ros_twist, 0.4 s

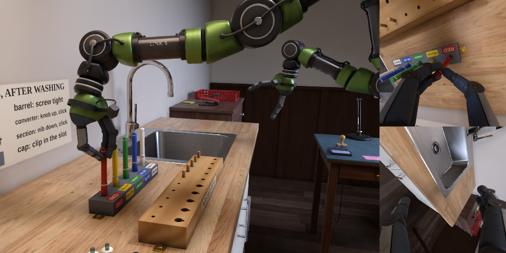R 393 -338 202, 67 -27 -70, 64 -26 72, 126, tips 0 -75 146, 12 74 147, -12 74 147. L 714 372 144, -9 -26 -96, 31 91 -27, 0, tips 0 8 145, 12 -10 147, -12 -9 147. Base. Camera 306 1034 365, 27 -94 -20, -96 -28 2

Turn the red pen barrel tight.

right_twist: {linear: {x: 0.000, y: 0.000, z: 0.000}, angular: {x: 0.00, y: 0.00, z: 0.00}}
right_gripper: {position: 0.126}
right_thumb: {thumb_x: 0.000, thumb_y: 0.000, thumb_z: 0.000}
right_index: {index_x: 0.000, index_y: 0.000, index_z: 0.000}
right_middle: {middle_x: 0.000, middle_y: 0.000, middle_z: 0.000}
left_twist: {linear: {x: 0.005, y: -0.004, z: 0.000}, angular: {x: 0.01, y: 0.00, z: -1.39}}
left_gripper: {position: 0.000}
left_thumb: {thumb_x: 0.000, thumb_y: 0.000, thumb_z: 0.000}
left_index: {index_x: 0.000, index_y: 0.000, index_z: 0.000}
left_middle: {middle_x: 0.000, middle_y: 0.000, middle_z: 0.000}
cmd_vel: {linear: {x: 0.000, y: 0.000}, angular: {z: 0.000}}
